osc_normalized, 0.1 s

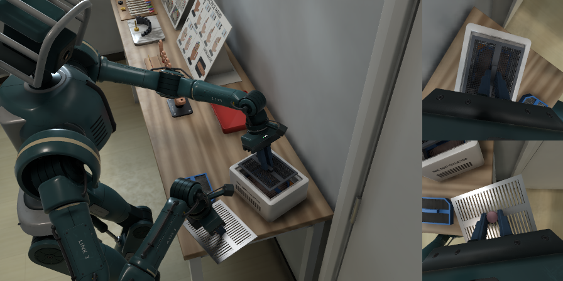R 397 -251 125, 36 13 -93, 36 -93 1, 23. L 589 -56 124, 16 -30 -94, -89 -45 0, 11. Base. Camera 296 -940 1095, 10 72 -68, 98 -18 -5

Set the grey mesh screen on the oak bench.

[0.000, 0.000, 0.000, 0.000, 0.000, 0.000, 0.99, -0.058, 0.101, 0.054, 0.001, 0.007, 0.029, 1.00, 0.000, 0.000, 0.000]
